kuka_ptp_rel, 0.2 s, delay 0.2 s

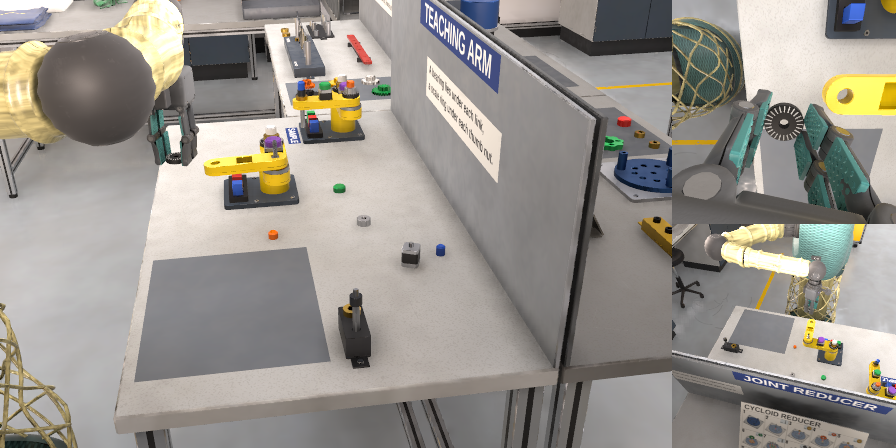R joints 99 29 86 122 -84 -86 19, 550 40 166, 0 0 -100, 96 -27 0, 36. Torso joints 661. Base. Camera 699 -1199 652, 9 88 -47, 99 -12 -2

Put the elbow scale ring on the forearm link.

PTP_REL {A1 -0.04, A2 -1.24, A3 0.65, A4 -6.12, A5 0.45, A6 -1.27, A7 -9.86}
GRIP(27.7)
